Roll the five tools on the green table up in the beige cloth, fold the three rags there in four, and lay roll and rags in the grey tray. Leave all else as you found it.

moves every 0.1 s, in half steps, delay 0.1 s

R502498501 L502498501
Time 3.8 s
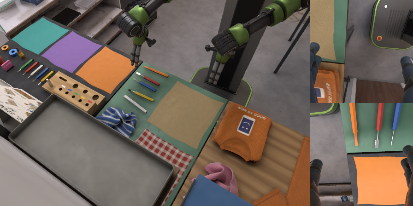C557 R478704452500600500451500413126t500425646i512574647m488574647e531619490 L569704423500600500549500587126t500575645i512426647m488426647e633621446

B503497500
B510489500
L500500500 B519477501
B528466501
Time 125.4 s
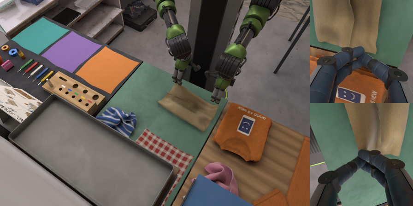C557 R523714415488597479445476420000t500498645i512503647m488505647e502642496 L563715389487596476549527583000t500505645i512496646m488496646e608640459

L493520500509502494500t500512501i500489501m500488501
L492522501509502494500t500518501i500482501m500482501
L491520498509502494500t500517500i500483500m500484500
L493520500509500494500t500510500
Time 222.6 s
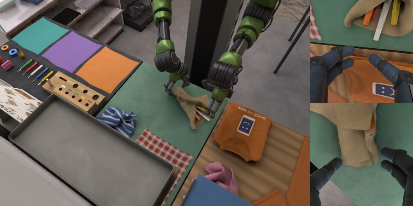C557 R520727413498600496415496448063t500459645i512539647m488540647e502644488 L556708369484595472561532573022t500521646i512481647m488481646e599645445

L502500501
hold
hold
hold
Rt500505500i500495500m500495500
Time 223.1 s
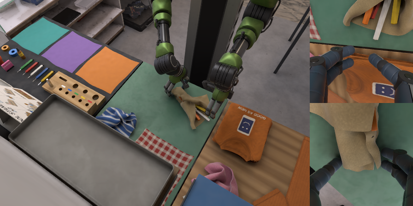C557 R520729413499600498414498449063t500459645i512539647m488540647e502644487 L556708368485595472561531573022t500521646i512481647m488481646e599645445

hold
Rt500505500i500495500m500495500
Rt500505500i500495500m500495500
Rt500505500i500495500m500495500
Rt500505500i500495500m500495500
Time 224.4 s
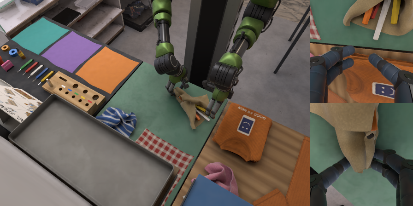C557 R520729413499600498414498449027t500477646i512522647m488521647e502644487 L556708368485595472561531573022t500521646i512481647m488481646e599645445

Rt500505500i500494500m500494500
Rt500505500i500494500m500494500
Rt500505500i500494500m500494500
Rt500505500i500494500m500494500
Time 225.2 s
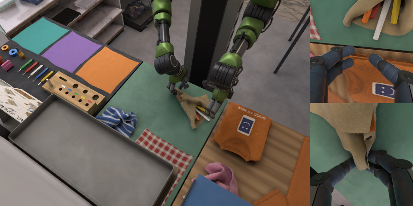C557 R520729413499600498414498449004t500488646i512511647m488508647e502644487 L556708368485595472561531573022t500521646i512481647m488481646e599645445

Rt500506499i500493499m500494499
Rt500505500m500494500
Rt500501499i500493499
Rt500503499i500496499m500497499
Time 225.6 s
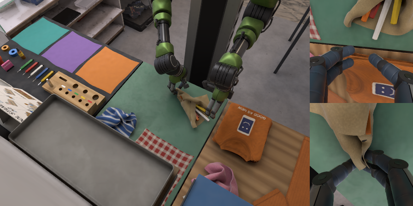C557 R520729413498600498414498449000t500490647i512508648m488505648e502644487 L556708368485595472561531573022t500521646i512481647m488481646e599645445

Rt500509496i500492497m500493496
Rt500515494i500490495m500490495
Rt500517492i500487494m500488494
hold
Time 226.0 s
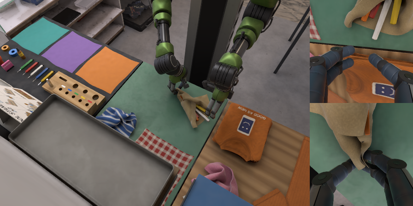C557 R520729413499600498414498449000t500490646i512506648m488504648e502644487 L556708368485595472561531573022t500521646i512481647m488481646e599645445

hold
hold
hold
hold
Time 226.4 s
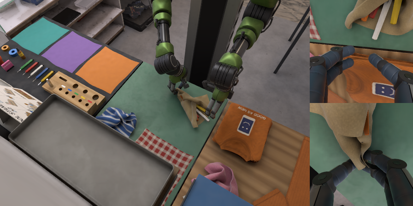C557 R520729413499600498414498449000t500490646i512506648m488504648e502644487 L556708368485595472561531573022t500521646i512481647m488481646e599645445

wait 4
R502502501
hold
hold
hold
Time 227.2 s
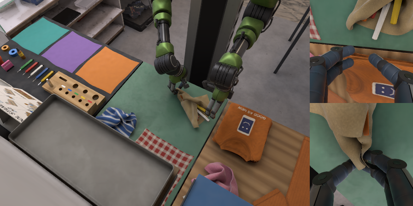C557 R521729413498600498414498449000t500490646i512506648m488504648e502644487 L556708368485595472561531573022t500521646i512481647m488481646e599645445

hold
hold
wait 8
R498500503 L498500503500498500500
R495498504500498500500 L496502505499498502500
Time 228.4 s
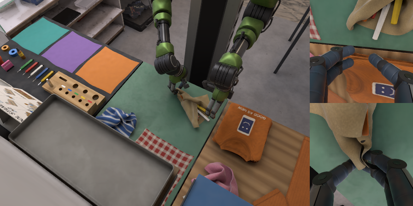C557 R521729413498600498414498449000t500490646i512506648m488504648e502644487 L556708368485595472561531573022t500521646i512481647m488481646e599645445

R492494504 L494502505499496502500
R491492506499496502500 L492502507
R490492507499496502500 L491502506502496501500
R488494509499494502500 L490502507
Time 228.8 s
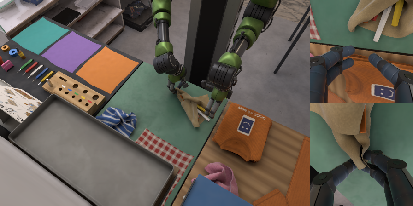C557 R519728414498600497415497447000t500491646i512506647m488503647e502644488 L555709369485595472559532574022t500521646i512481647m488481646e599645445

R487496508500494500500 L490502507
R487498508500492500500 L490502510500498500500
R485498506500490500500 L490504510
R484498508499488502500 L489504512500498500500
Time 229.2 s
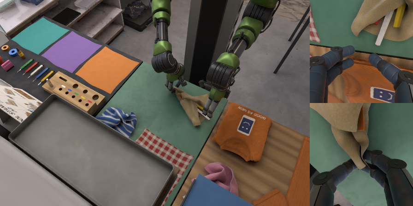C557 R517728415498600497418497443000t500491646i512506647m488503647e502644488 L553710370485595472558531575022t500521646i512481647m488481646e598645445

R480498507499488502500 L487504510503498500500
R478498509499488502500 L486502512
R477498507500488500500 L486504512
R477500507500488500500 L485504514503500500500
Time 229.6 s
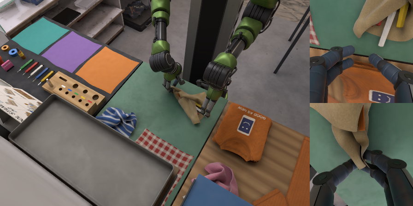C557 R513727416498600496422496438000t500491646i512506647m488503647e502644489 L551710372485595473557530576022t500521646i512481647m488481646e598645444

R474500508500488500500 L484504515
R473500509499488502500 L484504515500498500500
R470498510499488502500 L484504518
R470498510500488503500 L484504518500498500500
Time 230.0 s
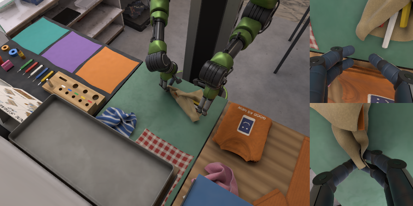C557 R508727417498600496427496432000t500491646i512506647m488503647e501644489 L548711374486595474557530577022t500521646i512481647m488481646e598645444

R468498509502490501500 L481504518
R466498509502490501500 L481504518503500500500
R464500508500490500500 L478504519503500500500
R463500509499488502500 L480504520503500500500
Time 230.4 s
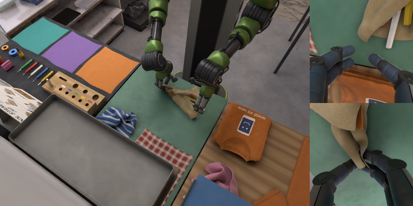C557 R502727418498600496431496428000t500491646i512506647m488503647e501644489 L544712377486596475557529577022t500521646i512481647m488481646e597645443

R463500509499488502500 L479504521503498500500
R460498510499488502500 L477504523503498500500
R459498511499488502500 L476504522503498500500
R460498510499488502500 L477504520503500500500
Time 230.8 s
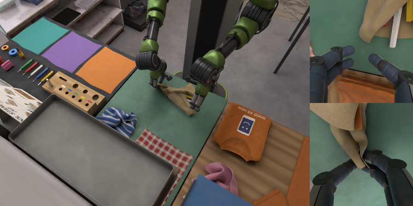C557 R496727419498600496436495423000t500491646i512506647m488503647e500644489 L541713381487596476556527578022t500521646i512481647m488481646e597645443

R471500508 L484502515
L493502510
hold
hold
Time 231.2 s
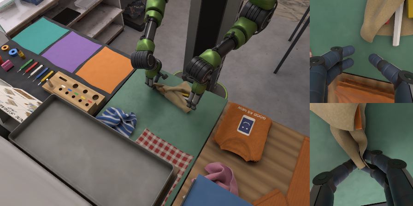C557 R492727420498600495439495421000t500491646i512506647m488503647e500644489 L538714383487596477556526578022t500521646i512481647m488481646e596644442

hold
hold
hold
hold
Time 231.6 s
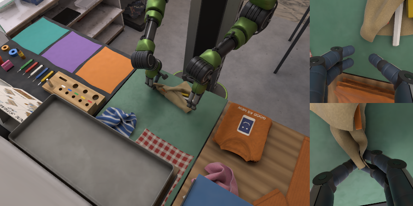C557 R492727420497600495439495421000t500491646i512506647m488503647e500644489 L538714383487596477556526578022t500521646i512481647m488481646e596644442

hold
L502510524504494498500
L503520545510488497500
L506528562514484495500
L505528559514484495500
L505528554514484495500
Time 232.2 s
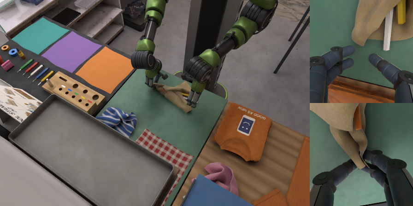C557 R492727420497600495439495421000t500491646i512506647m488503647e500644489 L539717390490598481551521583022t500521646i512481647m488481646e598645444

L505528544514484495500
L503526532515484496500
L503524522515484496500
L500522513512488497500
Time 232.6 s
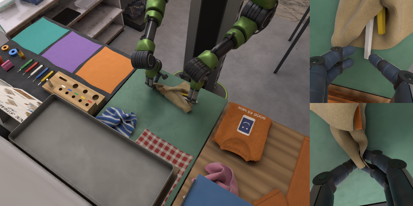C557 R492727420497600495439495421000t500491646i512506647m488503647e500644489 L540722397495599489543512589022t500521646i512481647m488481646e597645443

L501522506
L499522502505498496500
L502522501505500496500
L500520500
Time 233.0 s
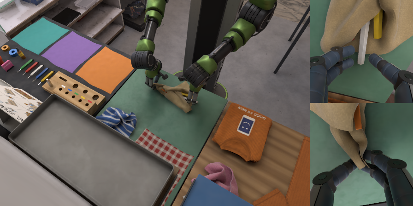C557 R492727420497600495439495421000t500491646i512506647m488503647e500644489 L540726398497600494540507592022t500521646i512481647m488481646e595644441

L502516501504500498500
L502510501
L502504501503500500500
hold
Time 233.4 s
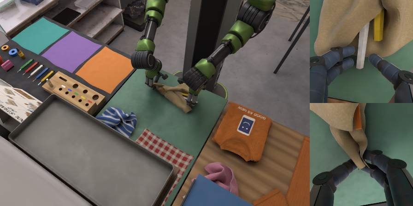C557 R492727420497600495439495421000t500491646i512506647m488503647e500644489 L540729398499600496540504592022t500521646i512481647m488481646e593644440

hold
hold
Lt500499500
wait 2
Lt500500499
hold
Lt500495500i500506500m500504501
Lt500496500m500504500
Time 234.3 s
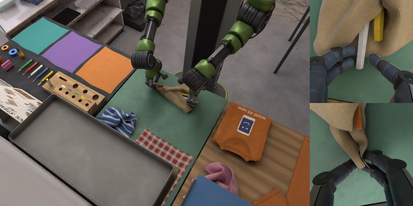C557 R492727420497600495439495421000t500491646i512506647m488503647e500644489 L540729398498600497540504592021t500520645i512481647m488481646e593644440

Lm500505500
Lt500495500i500506499m500506499
Li500506500m500505500
Lt500501500i500501499m500505500
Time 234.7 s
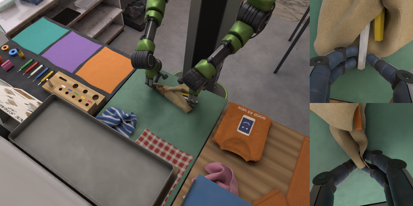C557 R492727420497600495439495421000t500491646i512506647m488503647e500644489 L540729398498600497540504592011t500515646i512487647m488486646e593644440

Lt500497499i500503499m500502500
Lt500491497i500508497m500506498
Lt500486495i500511496m500509496
Lt500485494i500512496m500510496
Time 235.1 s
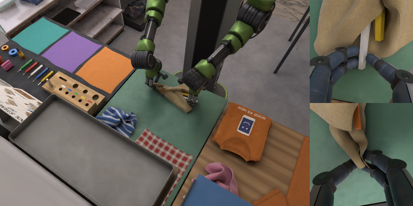C557 R492727420497600495439495421000t500491646i512506647m488503647e500644489 L540729398498600497540504592009t500514646i512488647m488488647e593644440

hold
L499500502
hold
hold
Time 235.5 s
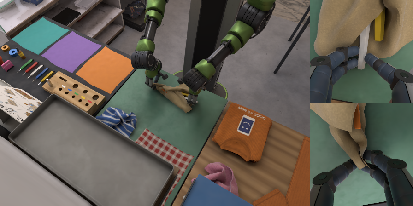C557 R492727420497600495439495421000t500491646i512506647m488503647e500644489 L540729398498600497540504592008t500514645i512488647m488488647e593644440

L502500501
hold
hold
hold
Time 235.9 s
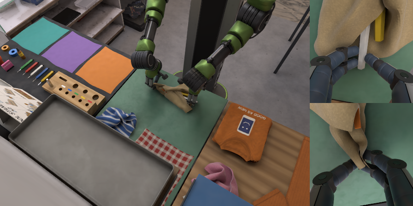C557 R492727420497600495439495421000t500491646i512506647m488503647e500644489 L540729398498600497540504592008t500514645i512488647m488488647e593644440

hold
hold
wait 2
L502498501
L506494499497500500500
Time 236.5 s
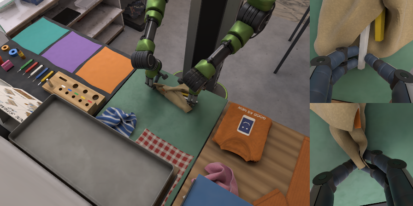C557 R492727420497600495439495421000t500491646i512506647m488503647e500644489 L540729398498600497540504592008t500513645i512488647m488488647e593644440

L511492498496500502500
L514492498
L517494498496500502500
L516494495496500502500
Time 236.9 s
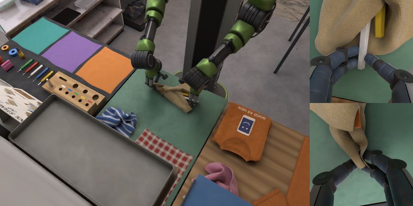C557 R492727420497600495439495421000t500491646i512506647m488503647e500644489 L541728398498600495540505592008t500513645i512488647m488488647e595644441

L519494495496502502500
L520494493496502502500
L526496492
L530496490496500502500
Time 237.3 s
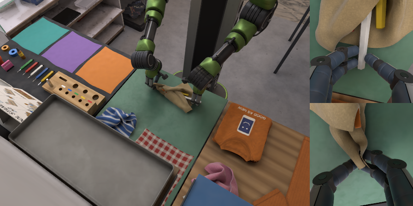C557 R492727420497600495439495421000t500491646i512506647m488503647e500644489 L545727396496600493541508591008t500513645i512488647m488488647e597645443

L535496487
L538496486496500502500
L540498483
L543498483496500502500
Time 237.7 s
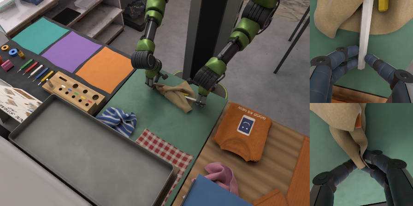C557 R492727420497600495439495421000t500491646i512506647m488503647e500644489 L550727394495599491540510591008t500513645i512488647m488488647e600645446

L547498481
L549498482497500500500
L535498487497502500500
hold
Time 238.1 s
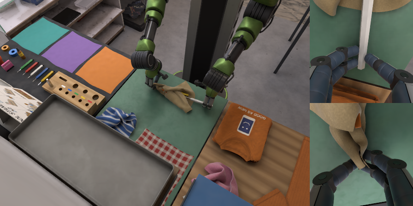C557 R492727420497600495439495421000t500491646i512506647m488503647e500644489 L558727390494599490540512591008t500513645i512488647m488488647e601644449

hold
hold
hold
hold
